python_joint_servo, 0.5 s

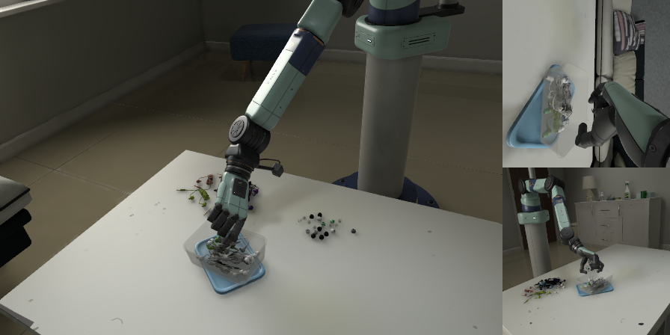R joints -39 95 -24 46 -49 -26 8, 690 417 84, 63 -2 -78, 3 100 0, 28, tips 16 17 108, 16 77 108, 6 44 74, -10 40 66, -22 39 59. Camera 732 1069 684, -17 -81 -55, -96 27 -10
arm.servo_j([-0.688, 1.658, -0.416, 0.811, -0.858, -0.458, 0.140])
arm.gripper.move(0.028)
arm.move_thumb(0.016, 0.017, 0.108)
arm.move_index(0.016, 0.077, 0.108)
arm.move_middle(0.006, 0.044, 0.074)
arm.move_ring(-0.010, 0.040, 0.066)
arm.move_little(-0.022, 0.039, 0.059)

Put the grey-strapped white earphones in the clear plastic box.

arm.servo_j([-0.801, 1.355, -0.456, 1.252, -0.764, -0.568, 0.025])
arm.gripper.move(0.030)
arm.move_thumb(0.015, 0.016, 0.107)
arm.move_index(0.016, 0.078, 0.108)
arm.move_little(-0.021, 0.038, 0.059)
